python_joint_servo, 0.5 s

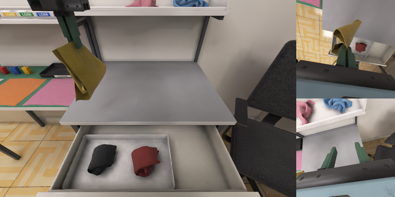R joints 156 25 -70 60 71 -94 32, 690 -231 574, 71 0 -71, 0 -100 0, 50. L joints 152 25 -85 65 105 -115 44, 590 198 413, -1 1 -100, 0 -100 -1, 4. Torso joints 256. Base. Head 0 42. Camera 242 0 522, 74 0 -67, 0 -100 0
right.servo_j([2.718, 0.435, -1.215, 1.043, 1.238, -1.647, 0.555])
right.gripper.move(0.050)
left.servo_j([2.648, 0.441, -1.485, 1.126, 1.840, -2.002, 0.761])
left.gripper.move(0.004)
torso.move(0.256)
base.move(0.000, 0.000, 0.000)
head.move(0.001, 0.732)

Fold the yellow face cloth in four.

left.gripper.move(0.007)
